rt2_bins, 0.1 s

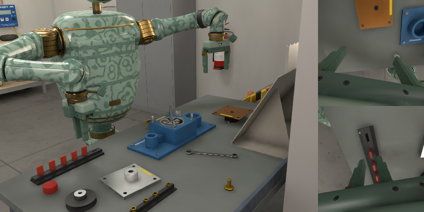R 417 -284 89, 0 0 -100, 98 18 0, 26. L 420 362 212, 0 0 -100, -17 -99 0, 103. Base. Camera 1332 -673 491, -75 58 -31, 62 78 -4

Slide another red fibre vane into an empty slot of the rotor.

0 128 128 125 128 128 128 195 128 128 128 128 128 128 15 128 128 128
